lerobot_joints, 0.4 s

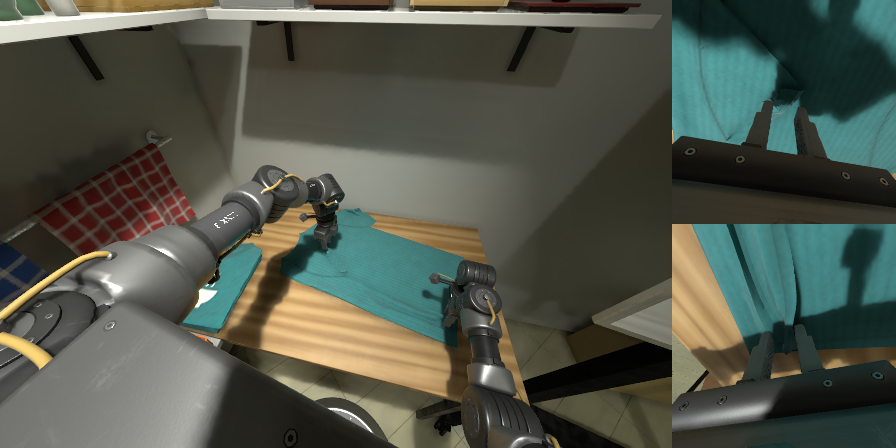R joints 25 -4 -7 73 2 -108 96, 529 -189 43, -17 0 -98, 98 0 -17, 27. L joints 77 13 -124 38 -56 19 34, 642 293 67, -1 0 -100, 100 -1 -1, 27. Torso joints 879. Base. Head 23 46. Camera 125 31 776, 64 27 -72, 39 -92 0
{"right_j1.pos": 24.9, "right_j2.pos": -4.0, "right_j3.pos": -7.2, "right_j4.pos": 73.0, "right_j5.pos": 1.9, "right_j6.pos": -108.2, "right_j7.pos": 96.3, "right_grip.pos": 25, "left_j1.pos": 77.0, "left_j2.pos": 12.9, "left_j3.pos": -124.3, "left_j4.pos": 37.8, "left_j5.pos": -55.9, "left_j6.pos": 19.4, "left_j7.pos": 34.1, "left_grip.pos": 25, "t1.pos": 878.6, "forward.pos": 0.0, "left.pos": 0.0, "turn_left.pos": 0.0, "pan.pos": 22.9, "tilt.pos": 45.9}

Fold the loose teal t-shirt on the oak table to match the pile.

{"right_j1.pos": 25.8, "right_j2.pos": -4.1, "right_j3.pos": -7.1, "right_j4.pos": 71.6, "right_j5.pos": 2.0, "right_j6.pos": -107.7, "right_j7.pos": 96.2, "right_grip.pos": 36, "left_j1.pos": 76.8, "left_j2.pos": 12.5, "left_j3.pos": -124.5, "left_j4.pos": 36.7, "left_j5.pos": -55.9, "left_j6.pos": 20.0, "left_j7.pos": 34.2, "left_grip.pos": 37, "t1.pos": 878.6, "forward.pos": 0.0, "left.pos": 0.0, "turn_left.pos": 0.0, "pan.pos": 22.8, "tilt.pos": 45.8}
